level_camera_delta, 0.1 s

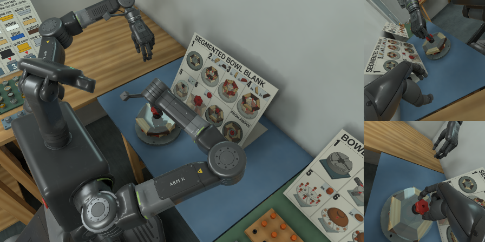R -103 808 687, 0 100 0, -7 0 100, 13, tips -2 27 125, 32 66 126, 7 45 71, -10 41 63, -22 40 57. L -175 767 958, -1 100 1, -59 -1 81, 48, tips 15 -15 125, 23 -78 126, 6 -79 126, -10 -40 66, -21 -39 60. Base. Camera 931, -1 79 61, 100 1 0

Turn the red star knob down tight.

R500500500500500500489t513507499i491494497m500500500r500500500l500500500 L500500500500500500499t500500500m500500500r500500500l500500499
